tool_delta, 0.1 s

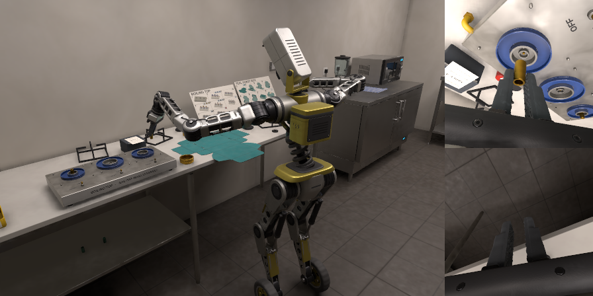R 480 542 1838, -1 100 0, -89 -1 -46, 16. L -390 519 1525, -40 91 9, -21 0 -98, 15. Base. Camera 702, -1 37 93, 100 3 0

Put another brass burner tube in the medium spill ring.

R500500500 L498501504500500500485 B500500500
